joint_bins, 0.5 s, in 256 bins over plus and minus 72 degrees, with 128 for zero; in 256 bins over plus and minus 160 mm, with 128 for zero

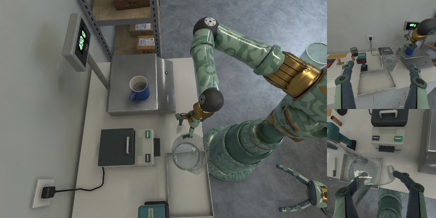R joints -45 99 52 130 -108 78 -4, 360 -294 1096, 45 -14 -88, -55 -82 -15, 40, tips 0 -28 96, 0 23 96. L joints 36 17 -16 144 -126 78 -83, 336 -4 1207, 53 -83 -18, -85 -53 -2, 83, tips 0 50 96, 0 -49 97. Torso joints 451. Camera 508 -217 1693, -25 -28 -93, -68 73 -4

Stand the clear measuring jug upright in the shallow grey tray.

117 172 106 111 118 91 156 77 128 128 128 128 128 128 128 128 128 128 128 128 128 255 128 128 128 128 128 128 128
